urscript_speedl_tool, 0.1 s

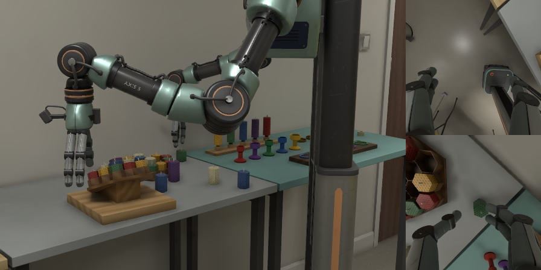R -92 527 2247, 0 100 0, 17 0 98, 43, tips 0 -31 145, 12 30 146, -12 30 147. L -256 359 1262, 0 100 0, 3 0 100, 126, tips 0 75 145, 12 -74 147, -12 -74 147. Base. Camera 608, 0 22 98, 100 -1 0

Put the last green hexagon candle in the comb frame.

speedl(in_tool([-0.024, 0.041, 0.029, 0.01, -0.01, 0.18]), a=5) # right
rq_move(167) # right
set_thumb([0.000, 0.000, 0.000]) # right
set_index([0.000, 0.000, 0.000]) # right
set_middle([0.000, 0.000, 0.000]) # right
speedl(in_tool([0.000, 0.000, 0.000, 0.00, 0.00, 0.00]), a=5) # left
rq_move(0) # left
set_thumb([0.000, 0.000, 0.000]) # left
set_index([0.000, 0.000, 0.000]) # left
set_middle([0.000, 0.000, 0.000]) # left
set_base([0.000, 0.000, 0.00])
